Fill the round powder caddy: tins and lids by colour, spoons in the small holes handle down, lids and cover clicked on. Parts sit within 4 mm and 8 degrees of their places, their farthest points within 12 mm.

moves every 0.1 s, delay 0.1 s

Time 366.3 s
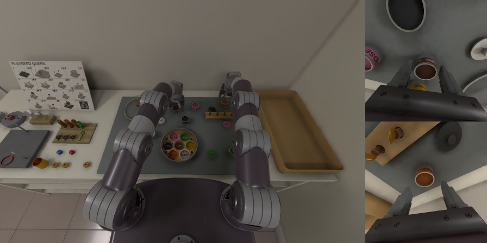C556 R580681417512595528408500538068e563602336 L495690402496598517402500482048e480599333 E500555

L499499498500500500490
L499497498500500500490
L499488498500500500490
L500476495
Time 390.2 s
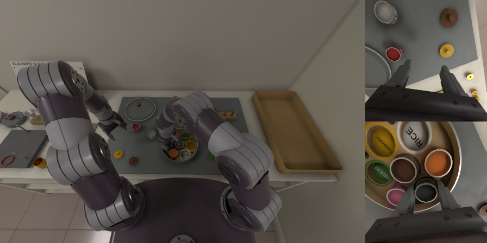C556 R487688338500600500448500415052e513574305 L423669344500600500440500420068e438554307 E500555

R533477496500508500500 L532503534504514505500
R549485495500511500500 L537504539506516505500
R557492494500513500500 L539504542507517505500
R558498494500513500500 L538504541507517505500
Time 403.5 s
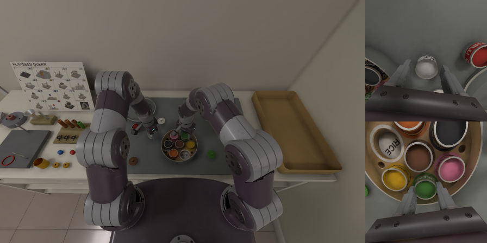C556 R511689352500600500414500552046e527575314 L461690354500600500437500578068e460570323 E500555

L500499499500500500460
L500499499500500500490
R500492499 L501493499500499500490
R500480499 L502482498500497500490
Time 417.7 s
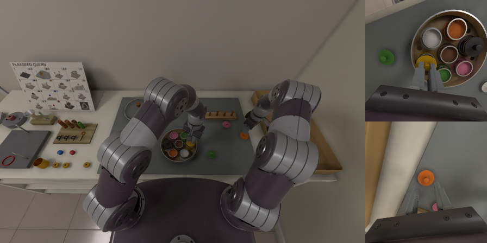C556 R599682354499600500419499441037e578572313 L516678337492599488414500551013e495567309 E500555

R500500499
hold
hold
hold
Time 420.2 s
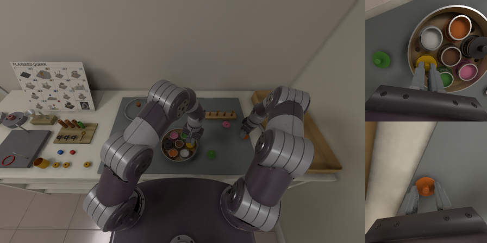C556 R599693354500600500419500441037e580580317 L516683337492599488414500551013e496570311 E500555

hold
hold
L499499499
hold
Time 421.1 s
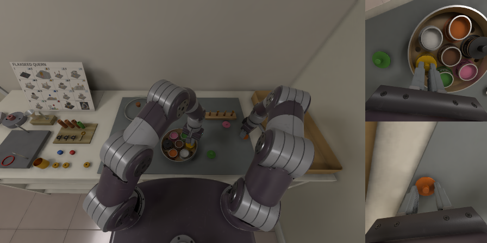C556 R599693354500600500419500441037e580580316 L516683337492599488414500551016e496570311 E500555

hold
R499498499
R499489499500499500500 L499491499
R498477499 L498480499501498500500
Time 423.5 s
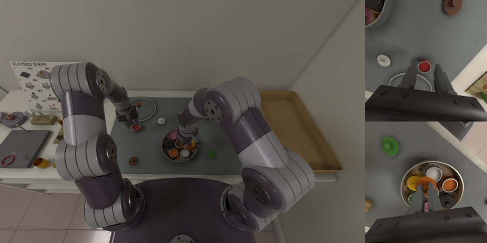C556 R510673329501600501426501432013e530556296 L439668356500600500404500471038e448557312 E500555

R458512486500498502500
R470517490
R484513495
R495505498
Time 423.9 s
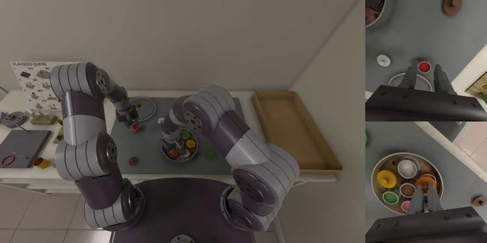C556 R494678325501600500428501431013e519561296 L439668356500600500404500471038e448557312 E500555

hold
R501500499 L501499499
hold
hold
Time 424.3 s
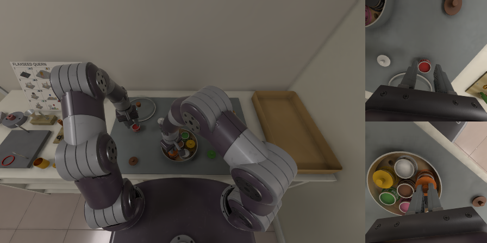C556 R493679325500600500428500431013e518562296 L439668356500600500404500471038e447557312 E500555

hold
R502500499 L502499500
hold
L502499499
hold
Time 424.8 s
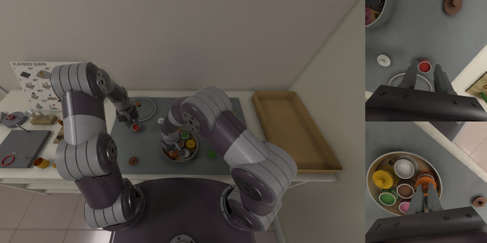C556 R494679325500600500428500431013e518563296 L439668357500600500404500471038e448557312 E500555

hold
R501504499
R501508499
R501508499
R501505499
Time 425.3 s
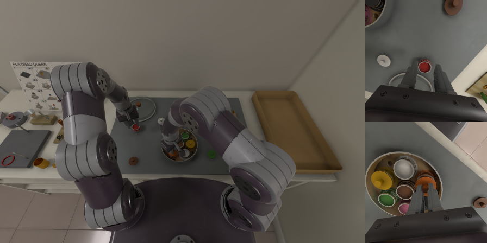C556 R494681325500600500428500431013e517564297 L439668356500600500404500471038e448557312 E500555

R500503499
R500503499
R501505499
R501507499
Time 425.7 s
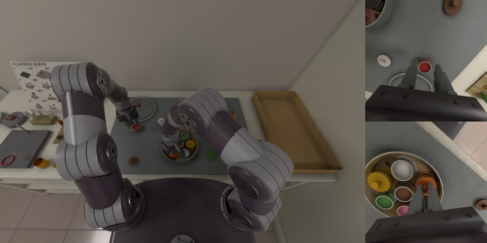C556 R494683325500600500428500431013e517565298 L439668356500600500404500471038e448557312 E500555

R501510499
R501515499
R501518499
hold
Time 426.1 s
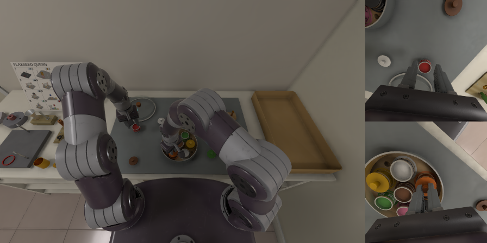C556 R493684326500600501428500431013e516566299 L439668357500600500404500471038e447558314 E500555

R502510499
R502503499
R502502499
hold
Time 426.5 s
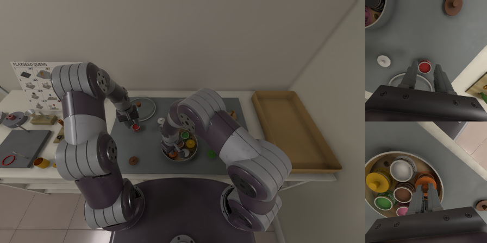C556 R493684325500600500428500431013e516566298 L439668357500600500404500471038e448558313 E500555

hold
hold
R501499499
hold
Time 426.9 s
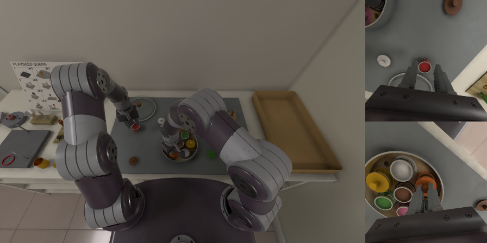C556 R493684325500600500428500431013e516566298 L439668357500600500404500471038e448557313 E500555

hold
hold
R501499499500500500525
hold
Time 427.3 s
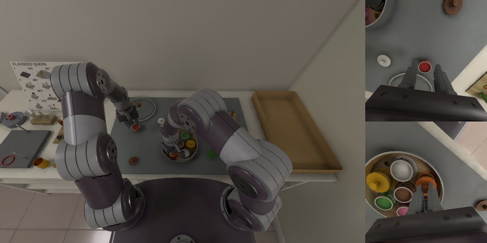C556 R494684325500600500428500431013e516566298 L439668356500600500404500471038e448557312 E500555

hold
hold
L502499500
R502490499 L508502505500501500500
R505480499 L516506512500503500500
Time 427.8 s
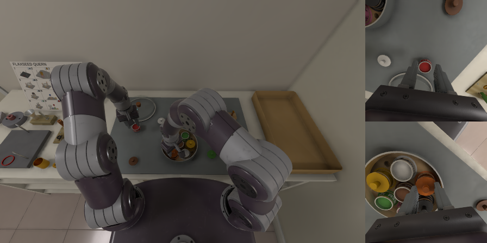C556 R494684325500600500428500431038e517566298 L439668357500600500404500471038e448557312 E500555

R522478500499503499500 L527510521500504500500
R543483500497506498500 L535513527500505500500
R556490501497507497500 L538514531501506500500
R559496501497506497500 L539514531501507500500
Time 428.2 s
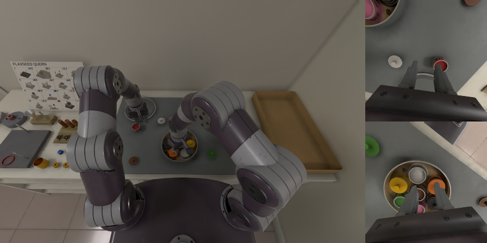C556 R505675325501600498424499435038e524559296 L451673367500600499403500477038e453563319 E500555

R560499501497506497500 L539514531501507500500
R559500501497507496500 L537515530501506500500
R559504500496507496500 L531515526501505500500
R558509500496507496500 L524515520501505499500
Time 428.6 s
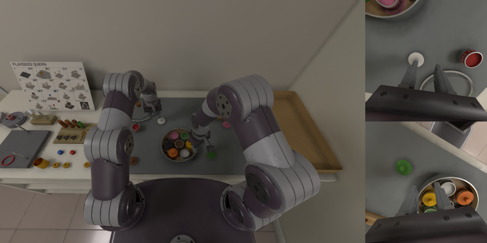C556 R530675325504600493418499443038e536556298 L466680379499600500401499486038e462574327 E500555

R546516500497506497500 L514510512
R530522500498505497500
R515517499
R505507499 L499499499
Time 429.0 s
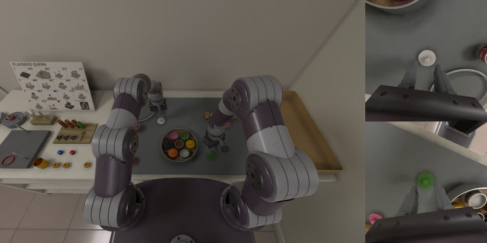C556 R546682325506599488414499450038e545560304 L471684384500600500401500490038e465581330 E500555

L500499499500500500500
hold
L500499499
R500505499
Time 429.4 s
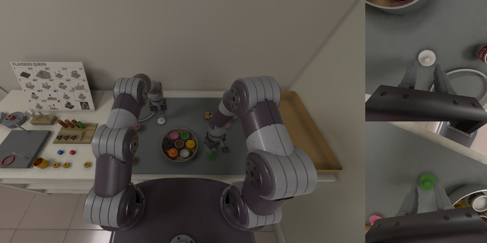C556 R547683325507599488414500450038e546562306 L471683384500600500401500490038e466582330 E500555

R499512498
R499516498
R499517498
R499514498
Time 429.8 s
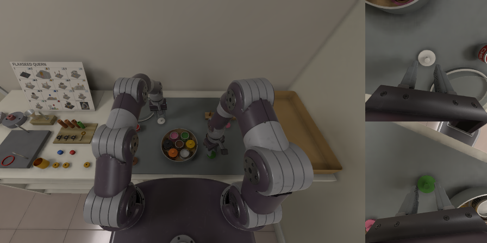C556 R547688325507599488414500450038e545565308 L471683384500600500401500490038e466581330 E500555

R500510499
R500505500
hold
hold
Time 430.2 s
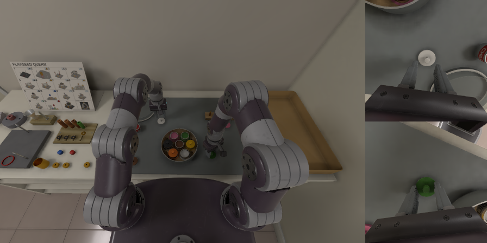C556 R546693325507599488414500450038e545569310 L471683384500600500401500490038e466581330 E500555

hold
hold
R500499499500500500462
hold
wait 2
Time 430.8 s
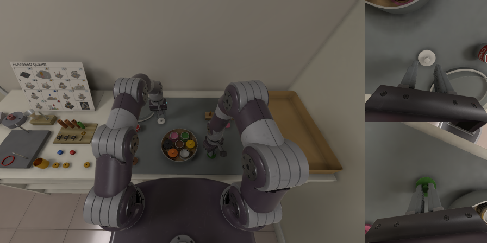C556 R546692325507599488414500450013e545569310 L471683384500600500401500490038e466581330 E500555

R500495499
R499483499
R496470502500501500500
R489459507
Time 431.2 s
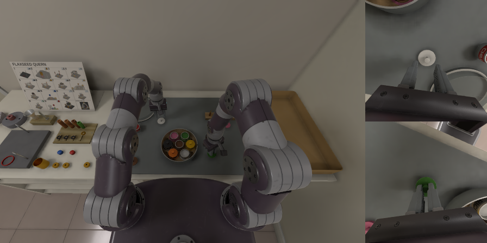C556 R546688325507599488414500450013e545566309 L471684384500600500401500490038e466581330 E500555

R479458513
R467468522
R459480528
R455492531500501500500
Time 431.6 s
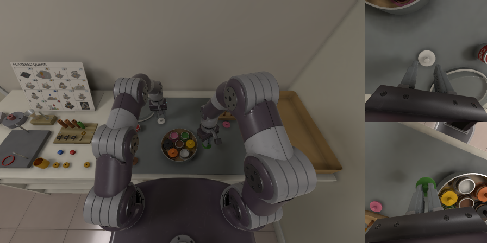C556 R536673333507599488413500450013e541557303 L471683384500600500401500490038e466581331 E500555

R453499532
R454504532500501501500
R458508529
R468515522
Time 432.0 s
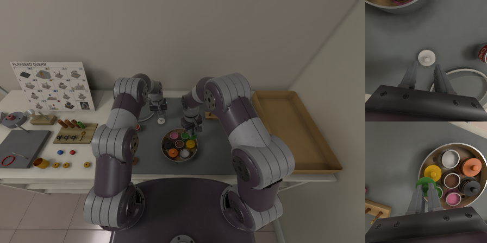C556 R518673346508599487413500451013e531563309 L471684384500600500401500490038e466581330 E500555

R479516513
R491510506
R498503501
hold
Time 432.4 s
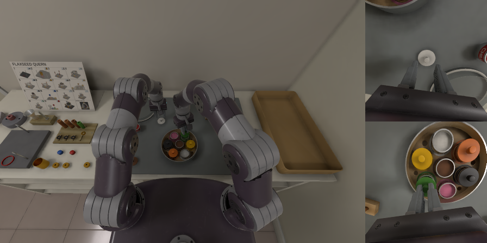C556 R510678351507599487413500452013e526571314 L471684383500600500401500490038e466581330 E500555

hold
R500505499 L500507498
R500509498 L500514497
R501509498 L501518497
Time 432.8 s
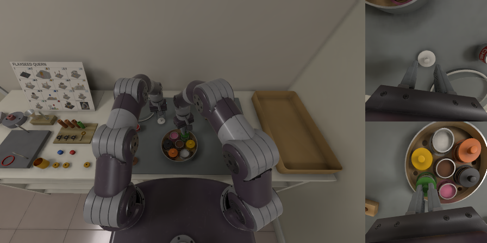C556 R510680351507599487413500452013e526572314 L471686383500600500401500490038e466582330 E500555

R501505499 L501517499
R501503499 L500513499
R500503499 L500508499
R500505499 L500504499
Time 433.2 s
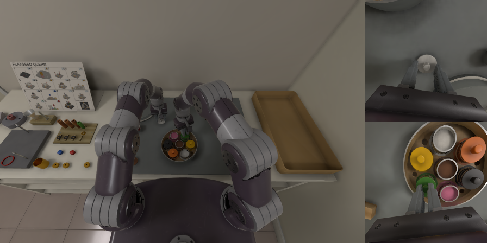C556 R510682351507599488413500452013e525574315 L471692383500600500401500490038e466587332 E500555

R501507499
R501510498
R501515498
R501517498
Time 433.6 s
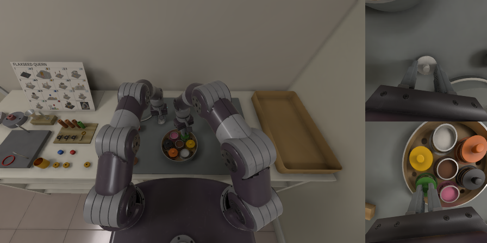C556 R510684352507599488413500451013e525575317 L471693383500600500401500490038e466588333 E500555

R501517498
R501510498
R501504498
R501502498
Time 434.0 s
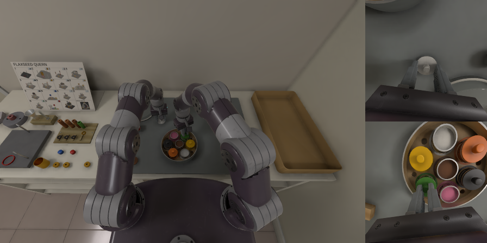C556 R510683352507599488413500451013e525575317 L471693384500600500401500490038e466588333 E500555

hold
hold
hold
R500499499500500500500
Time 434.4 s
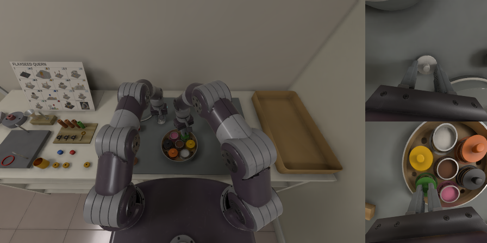C556 R510683351507599488413500452013e525574316 L471693383500600500401500490038e466588332 E500555

hold
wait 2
R501499499500500500525 L501499499500500500462
hold
hold
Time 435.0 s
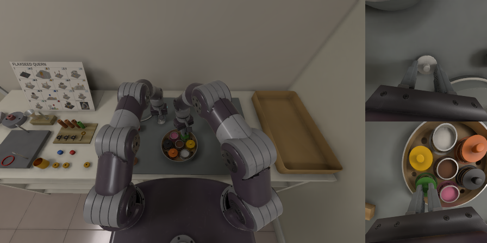C556 R510683351507599488413500452016e525574315 L471693383500600500401500490026e466588332 E500555

L500499499
L500498499
R501491499 L500489498
R504480499500501500500 L501478497
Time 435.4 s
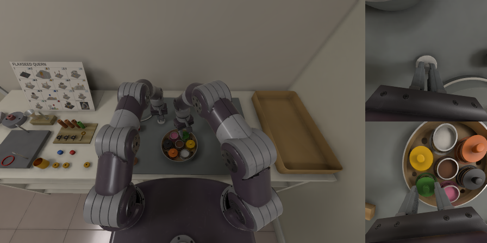C556 R510683351507599488413500452038e525574315 L471693383500600500401500490013e466588332 E500555

R518477504501504501500 L507467489500501500500
R536481511502508501500 L514461478500502500500
R548489517502510501500 L521468467500503500500
R551495519503510501500 L526481460499503500500
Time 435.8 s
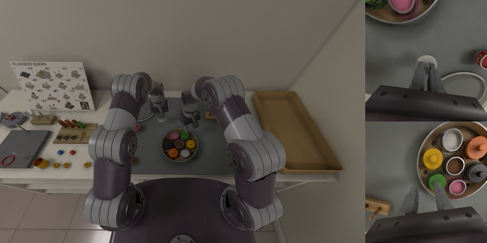C556 R520675355505599489409500459038e531568314 L475679377500600501400500492013e468576327 E500555

R552499519503510501500 L528492455499503500500
R552500519503510500500 L529497453499503500500
R552499519503510500500 L529500452
R552499519503510500500 L529500452499502500500
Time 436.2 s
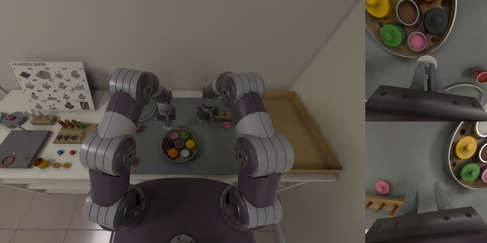C556 R542674362502600492404499472038e544568317 L486676359500600501400500496013e473565317 E500555

R551500519503510500500 L529500453499503500500
R552502519503510500500 L530500452499503500500
R551506519504510499500 L529501452499503499500
R549511518504510499500 L529502453499503499500
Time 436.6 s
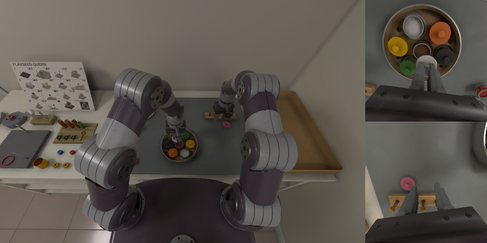C556 R564675370500600496401499487038e556571320 L498676340499600501400499499013e481559308 E500555

R537518513503509499500 L524505460
R523523508503507500500 L518508468499501500500
R510518504502504499500 L510506481
R503508502501502499500 L504503491499501499500
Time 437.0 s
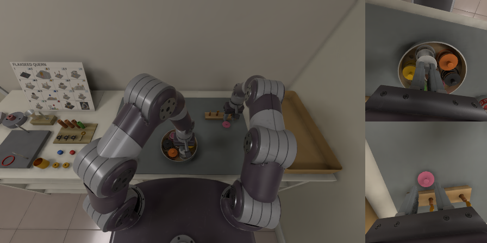C556 R577683375499600500400499498038e565578324 L507678325499600501400499501013e488558300 E500555

hold
hold
hold
R499499499
R498499499
